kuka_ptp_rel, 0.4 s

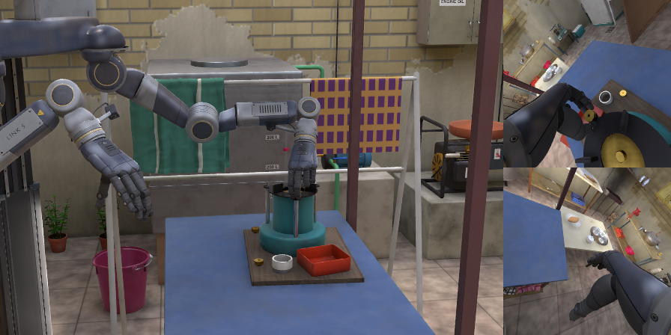R joints 54 56 -66 120 39 -98 40, 463 -204 331, 0 0 -100, 100 0 0, 96, tips 15 -12 123, 21 106 124, 4 106 125, -13 107 122, -28 104 102. L joints 42 63 -21 31 55 -100 -100, 548 425 202, 0 0 -100, -29 96 0, 21, tips 15 -26 124, 24 -62 126, 7 -61 126, -10 -40 66, -22 -39 59. Torso joints 715. Base. Camera 1268 -1162 735, -46 85 -26, 88 48 -1

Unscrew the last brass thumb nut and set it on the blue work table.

R: PTP_REL {A1 0.11, A2 -0.05, A3 0.00, A4 -0.09, A5 0.03, A6 0.12, A7 -0.14}
L: PTP_REL {A1 4.05, A2 -16.92, A3 4.07, A4 29.97, A5 -9.78, A6 11.87, A7 38.49}
L: GRIP(3.8)
L: SET_thumb({thumb_x 0.8, thumb_y -8.6, thumb_z -1.9})
L: SET_index({index_x -1.0, index_y 4.1, index_z -1.6})
L: SET_middle({middle_x -0.9, middle_y -0.3, middle_z -1.5})
L: SET_ring({ring_x 0.1, ring_y -0.1, ring_z -3.6})
L: SET_little({little_x 0.7, little_y -0.5, little_z -2.7})
